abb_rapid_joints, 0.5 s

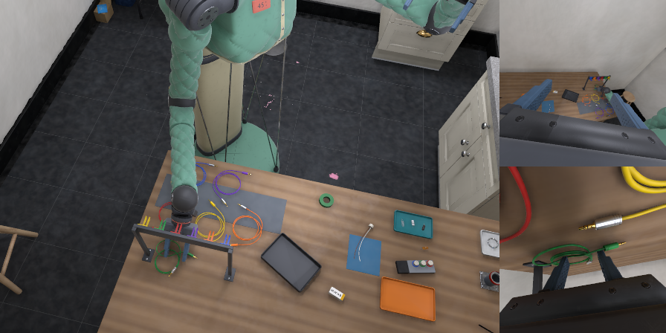R joints -15 0 38 117 -7 -63 22, 451 -672 16, 40 -58 -70, 82 57 -1, 53. L joints 63 33 -23 125 -85 78 5, 618 58 735, 19 -89 -40, -97 -23 4, 110. Torso joints 846. Camera 892 -812 1358, -34 37 -87, 67 74 4
T_ROB_R: MoveAbsJ [-14.7,0.2,38.1,117.4,-6.7,-63.1,22.1], vmax, fine, tool0;
T_ROB_R: g_MoveTo 52.8;
T_ROB_L: MoveAbsJ [62.6,32.6,-22.9,125.0,-85.4,78.4,5.3], vmax, fine, tool0;
T_ROB_L: g_MoveTo 110.0;
Set_torso [846.2];

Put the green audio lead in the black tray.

T_ROB_R: g_MoveTo 12.8;
